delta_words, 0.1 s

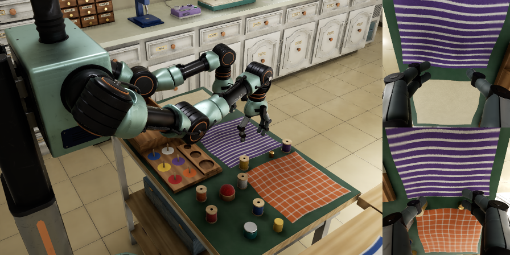R 206 744 1057, 0 100 0, 85 1 53, 66, tips 0 -47 146, 12 37 147, -12 37 147. L 106 745 1223, 0 100 0, -85 0 -53, 67, tips 0 47 146, 12 -37 147, -12 -37 147. Base. Camera 827, -1 56 83, 100 2 0

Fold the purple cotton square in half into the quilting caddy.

R down 7 near 1 tipaway 0 close 11t500509500i500496500m500496500 L down 7 tipaway 0 close 11t500491500i500504500m500504500 B500500500
